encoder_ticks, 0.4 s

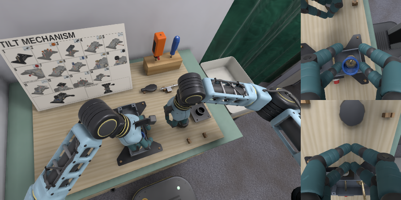R joints 72 24 -73 103 76 -103 -105, 427 -39 113, 0 0 -100, -100 0 0, 0, tips 19 -6 130, 19 7 130, -19 5 131, -19 -8 131. L joints 44 45 -35 123 90 -96 53, 385 99 169, -7 -50 -86, -99 17 -2, 24, tips 19 20 131, 19 -20 131, -19 -22 131, -19 21 131. Torso joints 639. Base. Camera 253 182 692, 42 -25 -87, -33 -94 11
2867,2317,1219,3222,2907,880,858,0,19,-6,130,19,7,130,-19,5,131,-19,-8,131,2546,2558,1650,3442,3074,953,2653,24,19,20,131,19,-20,131,-19,-22,131,-19,21,131,639,0,0,2048

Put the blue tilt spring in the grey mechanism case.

2867,2317,1219,3222,2907,880,858,0,19,-5,129,19,3,129,-19,2,129,-19,-5,129,2527,2566,1647,3442,3063,966,2636,24,19,20,131,19,-20,131,-19,-9,127,-19,8,127,639,0,0,2048
